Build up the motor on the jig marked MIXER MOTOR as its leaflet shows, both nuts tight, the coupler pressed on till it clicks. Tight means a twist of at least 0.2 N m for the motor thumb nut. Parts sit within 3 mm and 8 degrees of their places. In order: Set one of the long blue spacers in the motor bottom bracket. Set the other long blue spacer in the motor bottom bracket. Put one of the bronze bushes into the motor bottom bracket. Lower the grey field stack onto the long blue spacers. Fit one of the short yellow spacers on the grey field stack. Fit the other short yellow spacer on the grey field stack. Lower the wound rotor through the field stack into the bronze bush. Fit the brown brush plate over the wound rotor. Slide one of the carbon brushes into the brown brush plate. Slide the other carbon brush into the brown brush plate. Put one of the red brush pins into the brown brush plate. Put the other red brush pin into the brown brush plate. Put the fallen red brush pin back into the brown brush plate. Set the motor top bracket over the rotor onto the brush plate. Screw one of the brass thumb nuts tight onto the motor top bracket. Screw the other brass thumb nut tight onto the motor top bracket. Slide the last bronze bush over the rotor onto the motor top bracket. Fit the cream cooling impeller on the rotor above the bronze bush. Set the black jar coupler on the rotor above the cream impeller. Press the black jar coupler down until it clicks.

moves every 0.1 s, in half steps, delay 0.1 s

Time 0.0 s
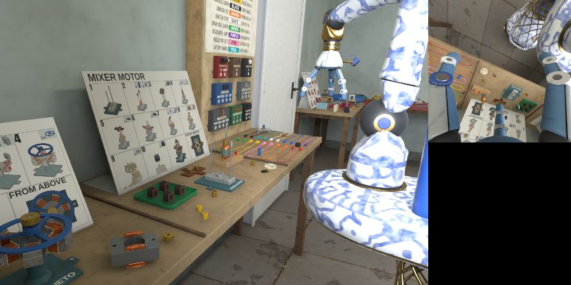C514 R601521526500600500445500416142t500418647i571541647m429541647e624447450

hold
R500494500
R500480500e500482500
R500466500e500464500
R500462500e499456501
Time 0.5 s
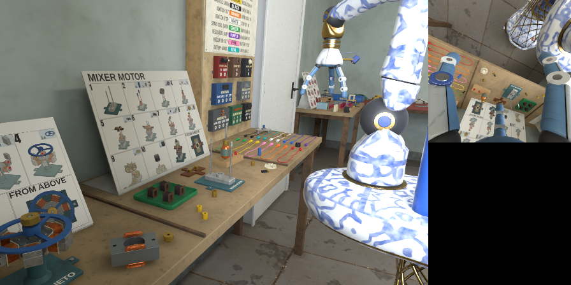C514 R601518526500600499445500416142t500418647i571541647m429541647e624446450

R500472500e500468500
R500486500e500484500
hold
hold
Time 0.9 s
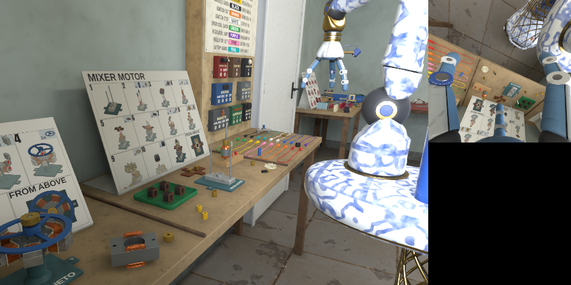C514 R601513526500600499445500416142t500418647i571541647m429541647e624439450

R491514517t500503500i498499500m502499500
R479530536500502500500t500508500i493496500m507496500
R465546554500504500500t500512500i490494500m510494500
R458554564501504499500t500511500i490495500m509495500
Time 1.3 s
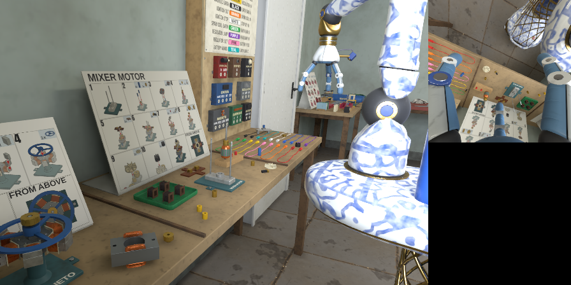C514 R598518531500600499444499417137t500423647i566538647m434538647e618438453

R456560571501506499500t500508500i491495500m509495500
R456562573t500506500i491495500m509495500
R455562575501504501500t500505500i491494500m509495500
R456562573504506502500t500505500i491495500m509495500
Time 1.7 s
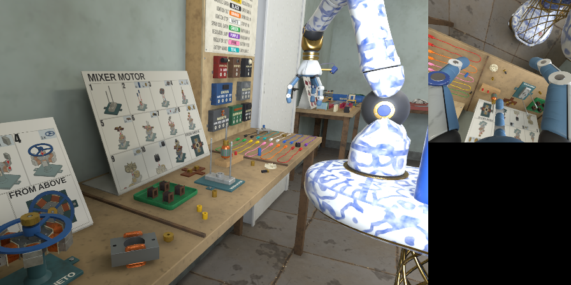C514 R589531546501600498441499419112t500435647i555532647m445532647e593442467

R453564573504506502500t500506500i491495500m509495500
R453564573501504501500t500507500i490495500m509495500
R453564573501504501500t500508500i490494500m510494500
R453562573503506500500t500508500i490494500m510494500
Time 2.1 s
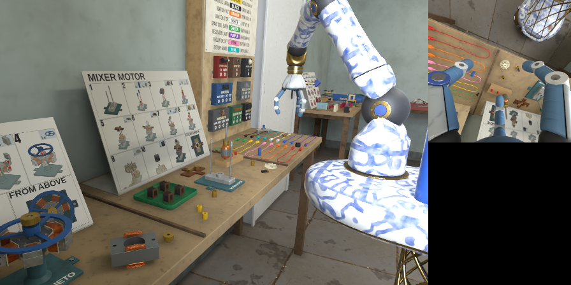C514 R580542560501600499439499421094t500441647i546527647m454527647e579453484

R455562572503506500500t500508500i490494500m510494500e462568565
R453564573503504503500t500508500i489494500m510494500e468574565
R453564573503504503500t500509500i489494500m511494500
R453562573503506500500t500511500i489493500m511494500
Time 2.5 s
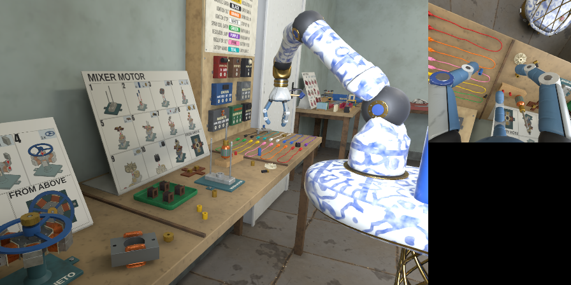C514 R571556575501600499436499423070t500450647i534520647m465520647e572468499

R453564573503506500500t500512500i489493500m511493500
R455566572501506501500t500513499i495497499m505497499
R459568562503504503500t500513499i495497499m506497499
R466568551503504503500t500513500m504498500
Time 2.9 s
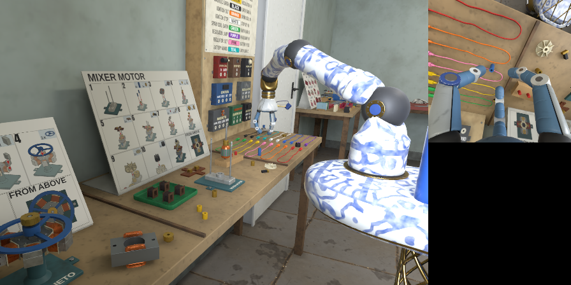C514 R561572592501600499432500426041t500466647i522513647m477513647e570488513

R479558533t500503499i494496498m506496498
R491546517t500513495i480488490m521488490
R495524507t500503500i500500501m501500500
R499506501501502501500t500510497i493496496m508495496
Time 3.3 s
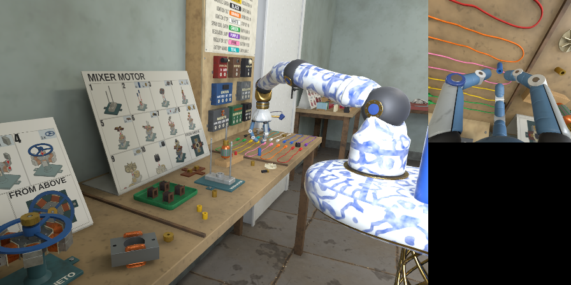C514 R557583598500600499431500427016t500478644i511506642m489506643e573504520

R500500500t500495503i510506505m490506505
Rt500498502
hold
hold
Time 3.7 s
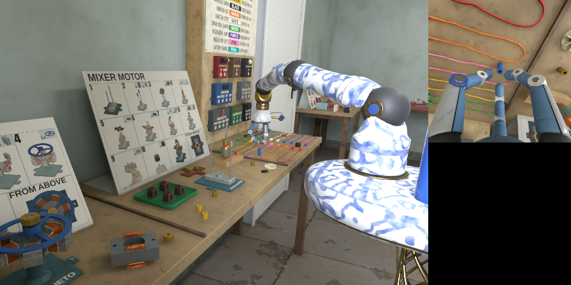C514 R557584598500600500431500428023t500478646i516509645m485509645e573504521

hold
R500512500
R499526499
R499532499
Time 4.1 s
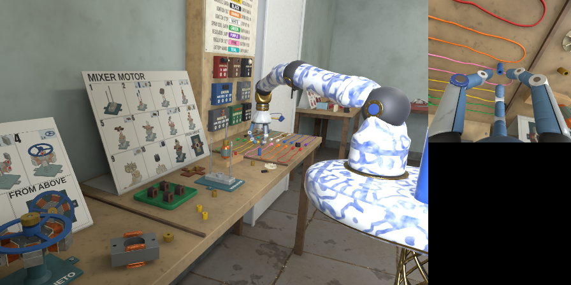C514 R557585598500600500431500428028t500478647i519511647m481511647e573504521

R499530499
R500524500
R500516500
R500508500
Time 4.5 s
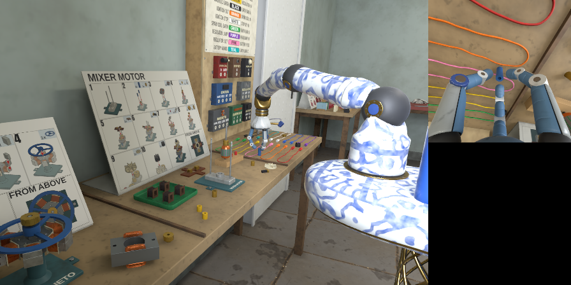C514 R557591598500600500431500428028t500478647i519511647m481511647e572507521

hold
R500500500
hold
Rt500503500i498499500m502498500
Rt500506500i496498500m504497500
hold
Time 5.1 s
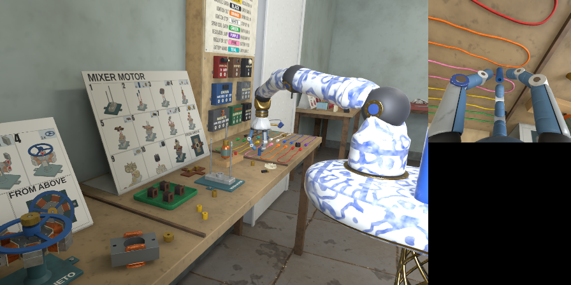C514 R557592598500600500431500428028t500478647i519511647m481511647e572508521

Rt500506500i496498500m505498500
Rt500506500i496498500m505498500
Rt500506500i496498500m505498500
Rt500506500i496497500m505497500
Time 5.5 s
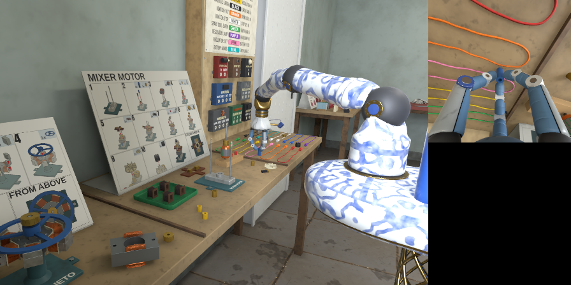C514 R557592598500600500431500428015t500486647i515508647m486508647e572508521

Rt500501499i499499499m501499499
Rt500504497i495497497m505497497
Rt500507495i491495494m509494494
Rt500510495i488494493m511493493
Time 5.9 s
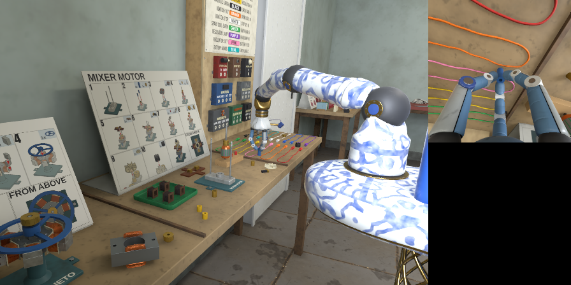C514 R557592598500600500431500428011t500488647i513507647m489507647e572508521

Rt500509496i489494494
hold
Rm510495495
Rt500508496
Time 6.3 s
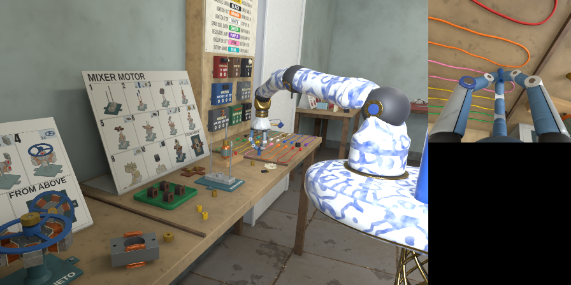C514 R557592598500600500431500428009t500489646i512507646m489506646e572508521

R500496500
R499476496
R493454490e485470484
R480440470501498499500e469444466
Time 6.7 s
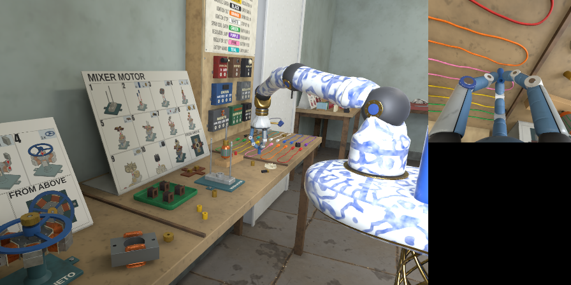C514 R557589598500600500431500428009t500489646i512507646m489506646e572507521

R465438448e459426450
R455442428e458418438
R451452420e459428432
R445456417497498500500e463438431
